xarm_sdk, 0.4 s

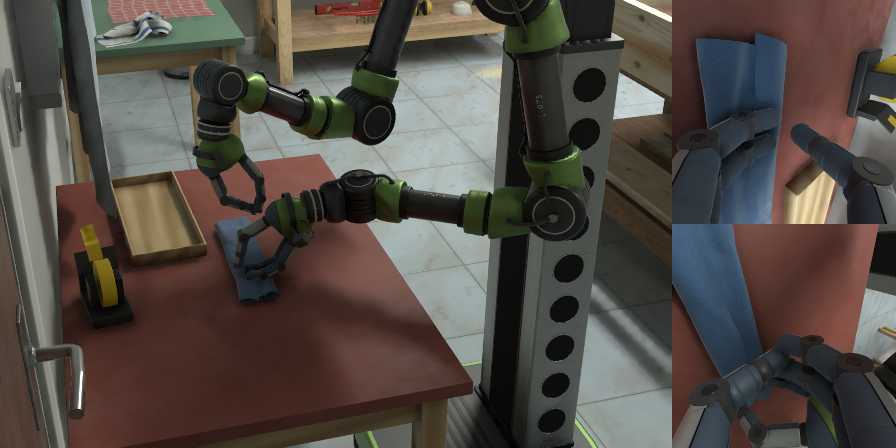R 463 -13 866, -46 21 -86, -88 0 47, 0, tips 0 -5 145, 12 4 147, -12 4 147. L 496 87 799, 71 0 -71, 71 0 71, 10, tips 0 14 146, 12 -13 147, -12 -13 146. Base. Camera 704 1566 1650, -22 -86 -46, -97 25 -1
right.set_servo_cartesian([463.1, -12.6, 866.4, 151.4, 10.7, -95.6])
right.set_gripper_position(0)
right.move_thumb(0.0, -4.9, 145.1)
right.move_index(11.5, 4.0, 146.6)
right.move_middle(-11.5, 3.9, 146.8)
left.set_servo_cartesian([496.1, 87.2, 799.4, 135.0, 0.0, 90.1])
left.set_gripper_position(68)
left.move_thumb(0.0, 14.3, 145.7)
left.move_index(11.5, -12.9, 146.7)
left.move_middle(-11.5, -12.9, 146.0)
base.move(0.0, 0.0, 0.0)

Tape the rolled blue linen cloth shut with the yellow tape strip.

right.set_servo_cartesian([462.7, -12.4, 850.3, 151.5, 10.7, -95.6])
right.move_thumb(0.0, -3.8, 144.8)
right.move_index(11.5, 3.1, 146.3)
right.move_middle(-11.5, 2.6, 145.9)
left.set_servo_cartesian([495.9, 87.7, 795.3, 135.0, -0.1, 90.1])
left.set_gripper_position(123)
left.move_thumb(0.0, 14.7, 144.9)
left.move_index(11.5, -18.9, 148.1)
left.move_middle(-11.5, -23.8, 148.8)
base.move(-0.1, 0.0, 0.0)
